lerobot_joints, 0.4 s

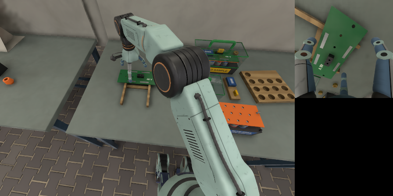R joints -34 46 50 -7 75 34, 527 363 906, 0 -1 -100, 100 3 0, 142, tips 0 -82 146, 71 41 147, -70 41 147. Torso joints 184. Base. Camera 45 218 1417, 50 6 -86, 12 -99 0
{"j1.pos": -34.5, "j2.pos": 46.4, "j3.pos": 49.7, "j4.pos": -6.5, "j5.pos": 75.4, "j6.pos": 34.1, "grip.pos": 100, "thumb_x.pos": 0.0, "thumb_y.pos": -82.2, "thumb_z.pos": 146.5, "index_x.pos": 70.8, "index_y.pos": 40.9, "index_z.pos": 146.6, "middle_x.pos": -70.4, "middle_y.pos": 40.6, "middle_z.pos": 147.1, "t1.pos": 183.5, "forward.pos": 0.0, "left.pos": 0.0, "turn_left.pos": 0.0}

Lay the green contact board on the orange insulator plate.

{"j1.pos": -34.5, "j2.pos": 45.4, "j3.pos": 54.3, "j4.pos": -6.6, "j5.pos": 71.7, "j6.pos": 34.6, "grip.pos": 100, "thumb_x.pos": 0.0, "thumb_y.pos": -82.9, "thumb_z.pos": 146.4, "index_x.pos": 70.6, "index_y.pos": 40.8, "index_z.pos": 147.0, "middle_x.pos": -70.2, "middle_y.pos": 40.7, "middle_z.pos": 147.2, "t1.pos": 183.5, "forward.pos": 0.0, "left.pos": 0.0, "turn_left.pos": 0.0}
